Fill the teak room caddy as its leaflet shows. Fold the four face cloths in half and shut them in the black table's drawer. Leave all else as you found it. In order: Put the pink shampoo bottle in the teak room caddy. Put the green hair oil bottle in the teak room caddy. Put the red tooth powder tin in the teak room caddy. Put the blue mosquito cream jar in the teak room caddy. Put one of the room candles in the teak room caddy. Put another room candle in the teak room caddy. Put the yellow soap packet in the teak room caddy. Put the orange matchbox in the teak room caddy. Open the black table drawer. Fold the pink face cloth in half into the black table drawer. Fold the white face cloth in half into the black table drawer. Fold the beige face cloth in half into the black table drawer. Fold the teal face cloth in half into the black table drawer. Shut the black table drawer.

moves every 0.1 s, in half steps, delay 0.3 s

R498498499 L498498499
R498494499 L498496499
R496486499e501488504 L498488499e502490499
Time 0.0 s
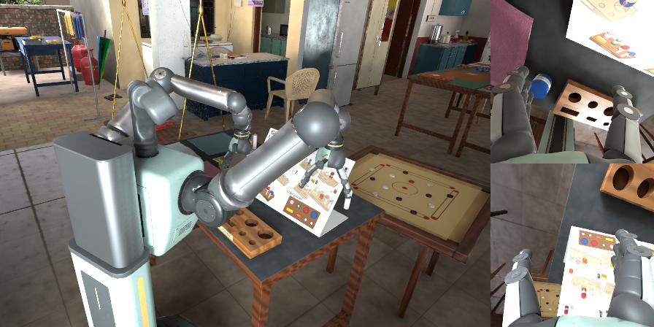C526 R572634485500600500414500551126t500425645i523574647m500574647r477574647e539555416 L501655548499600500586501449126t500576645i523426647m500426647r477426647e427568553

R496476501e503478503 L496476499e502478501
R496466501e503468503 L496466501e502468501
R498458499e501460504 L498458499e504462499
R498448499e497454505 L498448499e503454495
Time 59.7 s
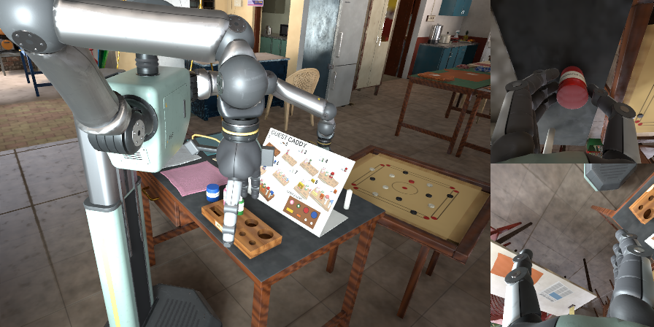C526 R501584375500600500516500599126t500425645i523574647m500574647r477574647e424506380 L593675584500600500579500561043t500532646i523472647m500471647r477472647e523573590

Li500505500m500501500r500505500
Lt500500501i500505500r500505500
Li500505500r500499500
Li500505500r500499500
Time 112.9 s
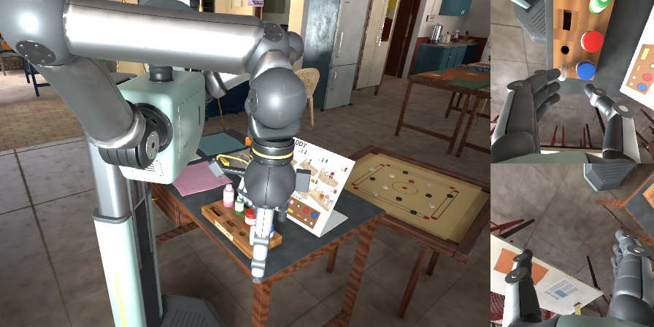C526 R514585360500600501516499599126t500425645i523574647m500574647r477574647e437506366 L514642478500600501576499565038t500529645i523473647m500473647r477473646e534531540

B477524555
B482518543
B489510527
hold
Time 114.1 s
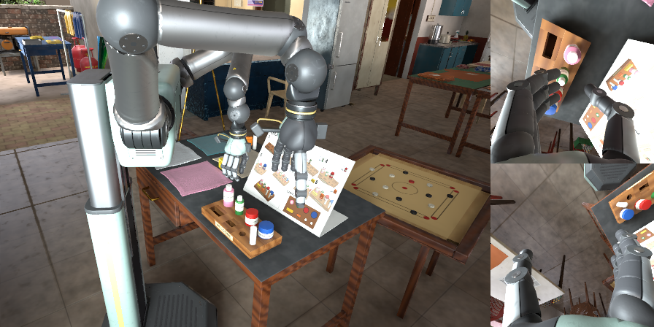C526 R529584407500600500488500599126t500425645i523574647m500574647r477574647e454506391 L497642520500600501556499583038t500529645i523473647m500473647r477473646e501531584

hold
L498498525t500502500i500498500m500498500r500498500
L497496552500498500500
L498496573i500498500
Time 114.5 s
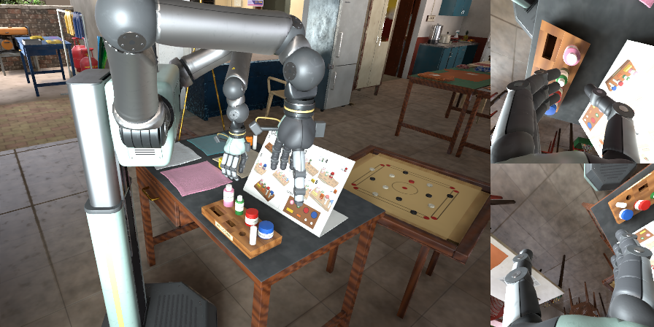C526 R529585407500600500488500599126t500425645i523574647m500574647r477574647e454506391 L497642521500600501555499583038t500529645i523473647m500473647r477473646e501531584

L500496587500496500500
L503498592500496500500e457502588
L503498590500496500500e450502585
L503498590500496500500e444508585
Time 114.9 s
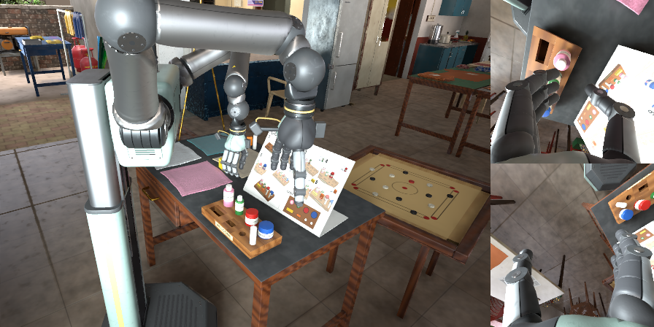C526 R529584407500600500488500599126t500425645i523574647m500574647r477574647e454506391 L498642530500600501555499584041t500531645i523472647m500471647r477471646e498531593

L503498590e441514582
L503498592500496500500e436516579
L505498592500494500500
L505500592502492499500
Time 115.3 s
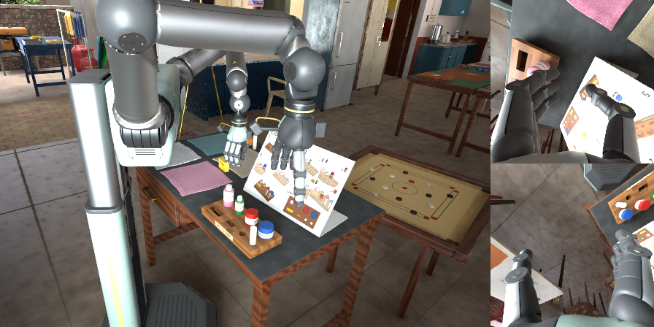C526 R529585407500600500488500599126t500425645i523574647m500574647r477574647e454506391 L499642552500600500552500585042t500531645i523471647m500471647r477471646e483534618

L505502590502492499500
L507502589502492499500
L507502591502490499500e434526546
L507502591502490499500e438526539
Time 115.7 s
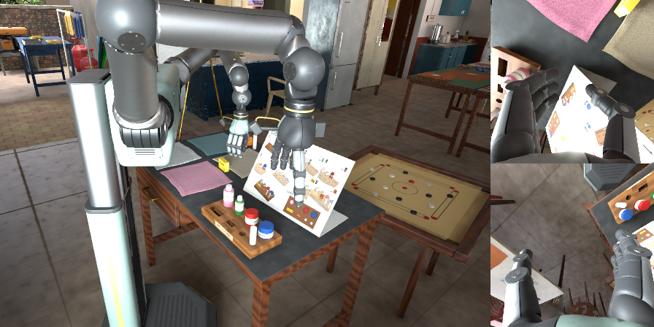C526 R529584407500600500488500599126t500425645i523574647m500574647r477574647e454506391 L500642572500600500548500588042t500531645i523471647m500471647r477471646e468539633

L509502589500490500500e443530534
L511502588500490500500e449530528
L511502588502490499500e456528522
L513502590502492499500e463526516
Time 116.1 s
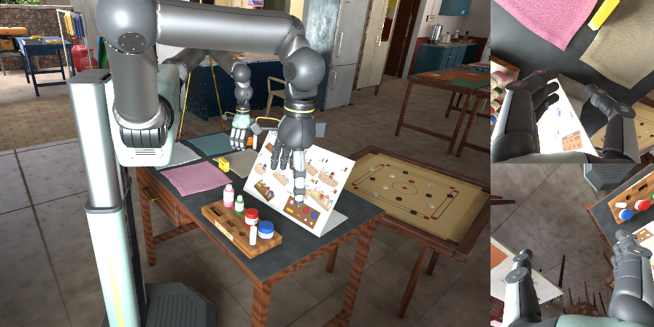C526 R529584407500600500488500599126t500425645i523574647m500574647r477574647e454506391 L502642591500600499542501591042t500531645i523471647m500471647r477471646e453546643

L515502589502492499500e470522512
L517502589502490499500e478520510
L519502588502490499500e487512505
L519504588502490499500e495512503
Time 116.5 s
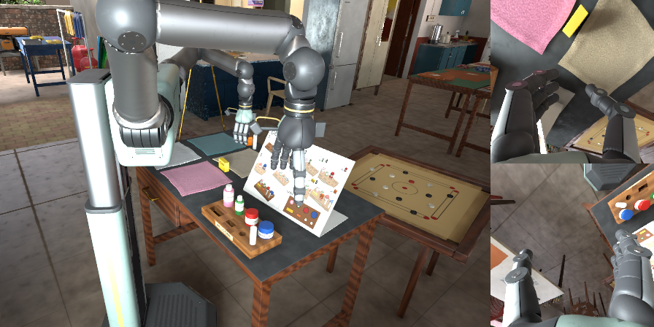C526 R529584407500600500488500599126t500425645i523574647m500574647r477574647e454506391 L505643611500600499535501593042t500531645i523471647m500471647r477471646e444552647

L519502590502490499500e499518504
L519504590502490499500e506510500
L519506588502490499500
L520504586502490499500
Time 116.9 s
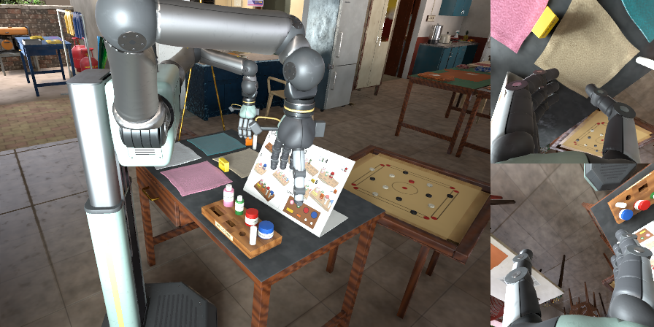C526 R529584407500600500488500599126t500425645i523574647m500574647r477574647e454506391 L510644630500600499528501596042t500531645i523471647m500471647r477471646e441556648

L520504584502490499500
L517506582502490499500
L517508582502490499500
L514510579502492499500e539510492
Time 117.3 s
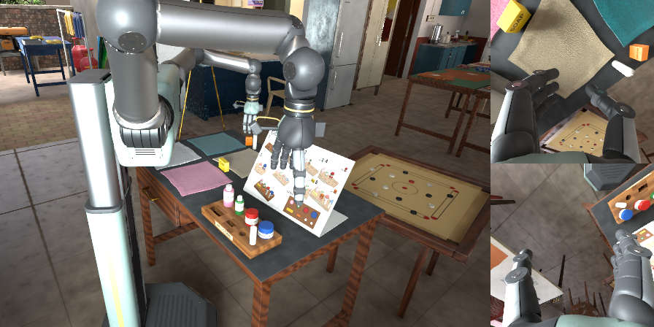C526 R529584407500600500488500599126t500425645i523574647m500574647r477574647e454506391 L515646650499600499521501598042t500531645i523471647m500471647r477471646e445556647

L514514577501494498500e539518492
L507528568
L507536558502498499500
L505534544e542524487
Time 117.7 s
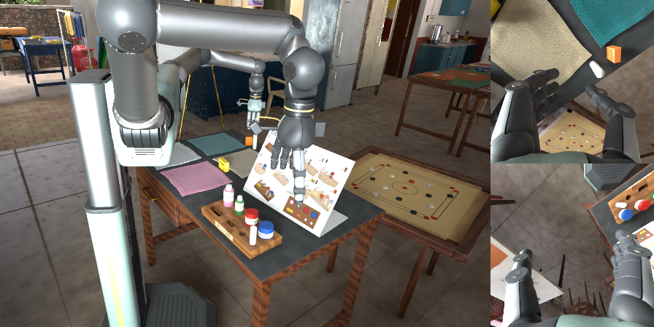C526 R529584407500600500488500599126t500425645i523574647m500574647r477574647e454506391 L519648668500600500514501599042t500531645i523471647m500471647r477471646e452558646

L504524530e532524489
L500512515
hold
hold
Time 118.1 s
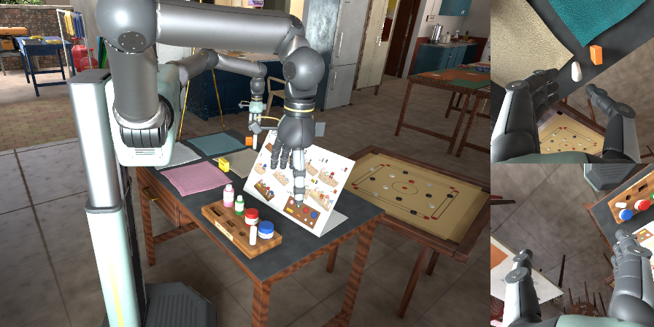C526 R529584407500600500488500599126t500425645i523574647m500574647r477574647e454506391 L521655679500600500513500599042t500531645i523471647m500471647r477471646e459561644

hold
hold
hold
L499498496
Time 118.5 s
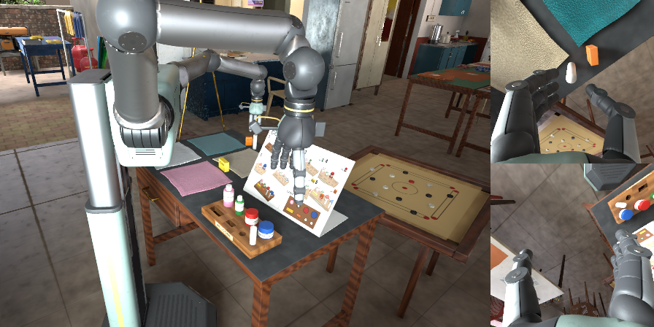C526 R529584407500600500488500599126t500425645i523574647m500574647r477574647e454506391 L521657681500600500513500599042t500531645i523471647m500471647r477471646e460563643

L498498494
hold
hold
hold
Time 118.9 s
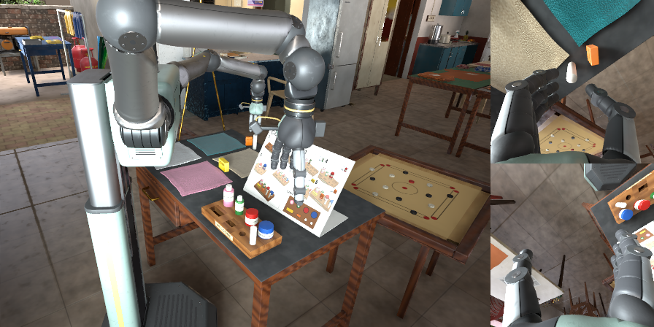C526 R529584407500600500488500599126t500425645i523574647m500574647r477574647e454506391 L521657681500600500513500599042t500531645i523471647m500471647r477471646e460563643

L498508499
L498520499
L498530499
L498536499e510530497
L499534498e511528495
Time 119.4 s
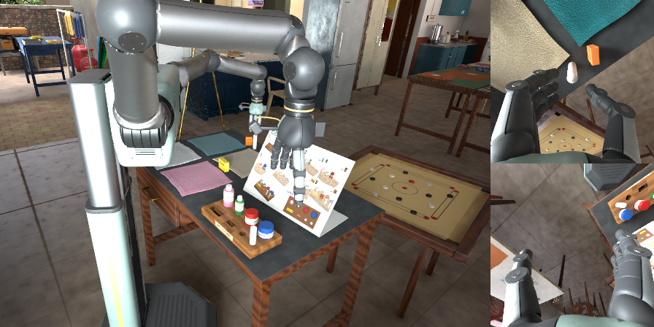C526 R529584407500600500488500599126t500425645i523574647m500574647r477574647e454506391 L521657681500600500513500599042t500531645i523471647m500471647r477471646e460563643

L498530499
L499524498
L498516499
L498506499
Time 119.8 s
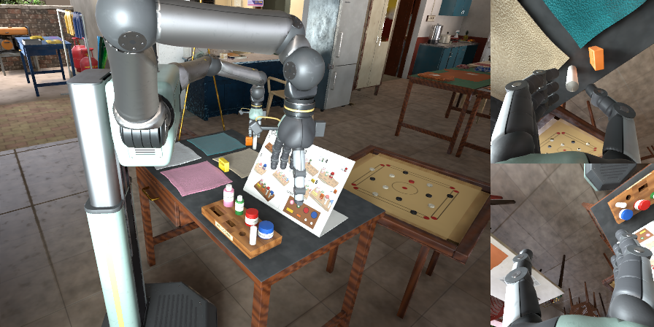C526 R529584407500600500488500599126t500425645i523574647m500574647r477574647e454506391 L521665681500600500513500599042t500531645i523471647m500471647r477471646e462568643

hold
hold
hold
Lt500498500i500502500m500502500r500501500
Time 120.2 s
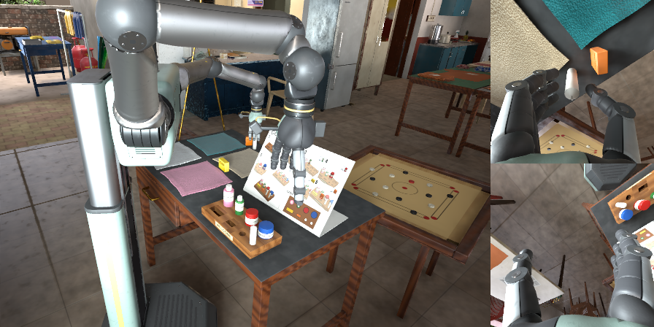C526 R529584407500600500488500599126t500425645i523574647m500574647r477574647e454506391 L521669681500600500513500599042t500531645i523471647m500471647r477471646e462570643

Lt500494500i500505500m500506500r500505500
Lt500491500i500509500m500509500r500508500
Lt500489500i500511500m500511500r500511500
Lt500495500i500505500m500506500r500510500
Lt500495500i500505500m500506500r500505500
Lt500498500i500501500m500502500r500500499
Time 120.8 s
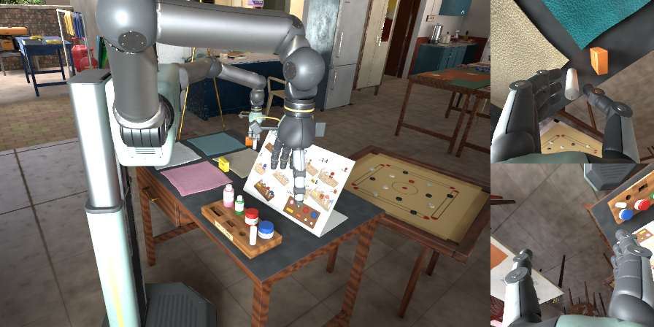C526 R529584407500600500488500599126t500425645i523574647m500574647r477574647e454506391 L521669681500600500513500599026t500523645i523479647m500479647r477478647e462570643

Lt500495498i500503499m500503499r500501499
Lt500491497i500504499m500505498r500503499
Lt500493498i500503499m500504498r500502500
Li500502499m500505498r500502500
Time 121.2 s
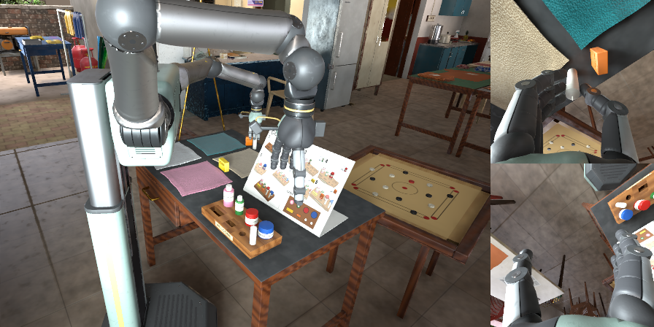C526 R529584407500600500488500599126t500425645i523574647m500574647r477574647e454506391 L521669681500600500513500599020t500520645i523483647m500483647r477483646e462570643

Li500502500m500507498
Lm500508498r500501500
Lr500501500
Lt500495499i500501500m500509498r500501500
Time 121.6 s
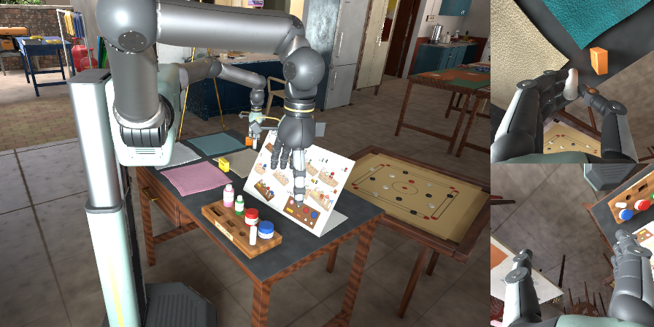C526 R529584407500600500488500599126t500425645i523574647m500574647r477574647e454506391 L521669681500600500513500599017t500517644i523487646m500482647r477486646e462570643

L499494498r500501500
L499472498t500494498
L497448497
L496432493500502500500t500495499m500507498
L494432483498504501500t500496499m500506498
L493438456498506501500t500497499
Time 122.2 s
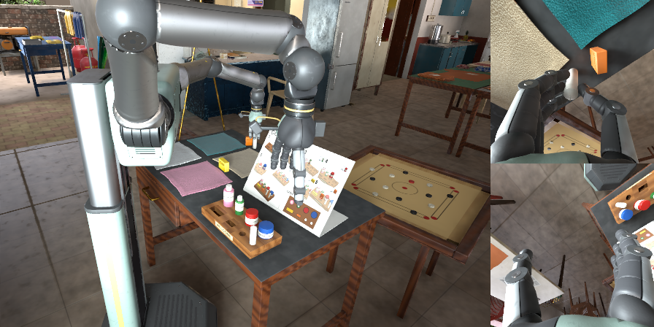C526 R529584407500600500488500599126t500425645i523574647m500574647r477574647e454506391 L521666681500600500513500599017t500517645i523487646m500482648r477487646e461567643

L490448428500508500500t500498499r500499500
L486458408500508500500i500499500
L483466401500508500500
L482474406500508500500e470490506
